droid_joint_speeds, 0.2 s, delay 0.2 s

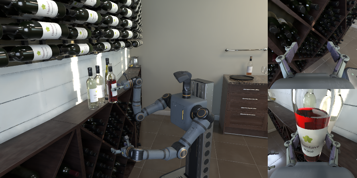R joints 62 11 121 4 -102 1, 587 -275 1205, 98 -11 -16, -10 -99 8, 72. L joints 43 0 65 73 -85 -69, 655 -2 849, 17 -95 -26, -98 -18 0, 95. Torso joints 509. Camera 1025 1054 1568, -42 -87 -26, -90 44 -4

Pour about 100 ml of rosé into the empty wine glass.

[0.16, 0.03, 0.03, -0.73, -0.31, -0.30, 0.41, 0.00, 0.00, 0.00, 0.00, 0.00, 0.00, 0.10, 0.000]
